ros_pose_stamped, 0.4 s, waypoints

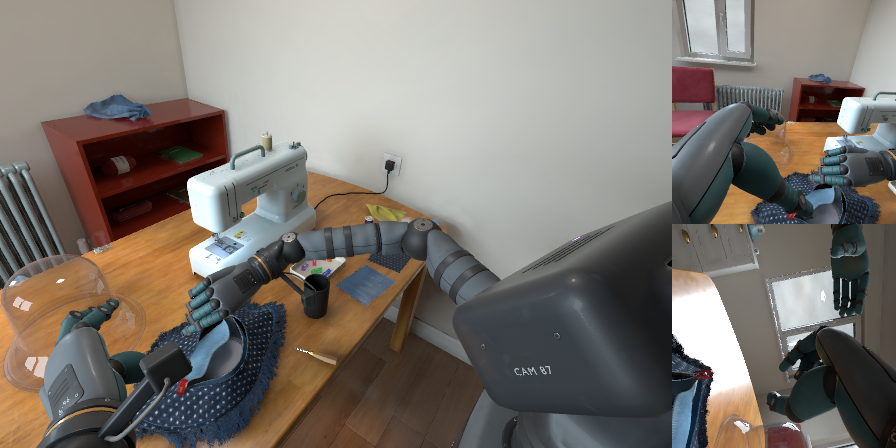R 559 17 186, 52 58 -62, -38 81 45, 17, tips 15 24 125, 15 69 125, 6 43 74, -10 40 66, -21 39 60. L 471 127 331, 39 -69 -61, -91 -19 -36, 96, tips 15 12 123, 21 -106 124, 4 -106 125, -13 -107 122, -28 -104 102. Camera 147 227 686, 45 -71 -54, -81 -58 7
right_pose: {position: {x: 0.5594, y: 0.0165, z: 0.1864}, orientation: {x: -0.105, y: 0.894, z: 0.288, w: 0.327}}
right_gripper: {position: 0.0168}
right_thumb: {thumb_x: 0.0153, thumb_y: 0.0242, thumb_z: 0.1246}
right_index: {index_x: 0.0153, index_y: 0.0687, index_z: 0.1255}
right_middle: {middle_x: 0.0062, middle_y: 0.0434, middle_z: 0.0743}
right_ring: {ring_x: -0.0099, ring_y: 0.0404, ring_z: 0.0660}
right_little: {little_x: -0.0209, little_y: 0.0394, little_z: 0.0600}
left_pose: {position: {x: 0.4709, y: 0.1269, z: 0.3308}, orientation: {x: 0.646, y: -0.623, z: 0.422, w: 0.127}}
left_gripper: {position: 0.0960}
left_thumb: {thumb_x: 0.0150, thumb_y: 0.0120, thumb_z: 0.1231}
left_index: {index_x: 0.0211, index_y: -0.1056, index_z: 0.1242}
left_middle: {middle_x: 0.0040, middle_y: -0.1062, middle_z: 0.1253}
left_ring: {ring_x: -0.0126, ring_y: -0.1069, ring_z: 0.1215}
left_little: {little_x: -0.0281, little_y: -0.1044, little_z: 0.1022}

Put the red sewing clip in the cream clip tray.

right_pose: {position: {x: 0.5400, y: 0.0495, z: 0.1164}, orientation: {x: -0.223, y: 0.890, z: 0.220, w: 0.331}}
right_gripper: {position: 0.0165}
right_thumb: {thumb_x: 0.0155, thumb_y: 0.0245, thumb_z: 0.1249}
right_index: {index_x: 0.0151, index_y: 0.0689, index_z: 0.1255}
right_middle: {middle_x: 0.0068, middle_y: 0.0434, middle_z: 0.0740}
right_ring: {ring_x: -0.0099, ring_y: 0.0404, ring_z: 0.0657}
right_little: {little_x: -0.0206, little_y: 0.0394, little_z: 0.0601}
left_pose: {position: {x: 0.4709, y: 0.1277, z: 0.3308}, orientation: {x: 0.645, y: -0.624, z: 0.423, w: 0.127}}
